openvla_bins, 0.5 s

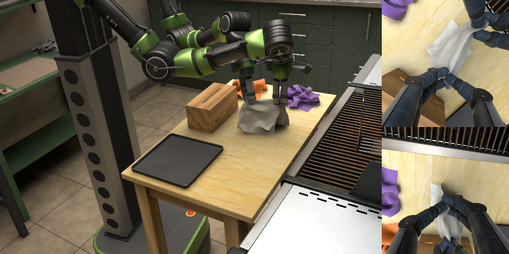R 278 -79 1225, 11 85 51, -36 51 -78, 0, tips 0 -4 143, 12 2 146, -12 7 145. L 186 -88 1261, 21 86 46, 7 45 -89, 0, tips 0 8 145, 12 -3 146, -12 -4 146. Base. Camera 687, -11 -85 -51

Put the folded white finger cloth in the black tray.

119 114 115 128 137 129 1 128 128 128 128 128 128 128 128 128 120 112 118 128 140 130 0 128 128 128 128 128 128 128 128 128 128 128 128
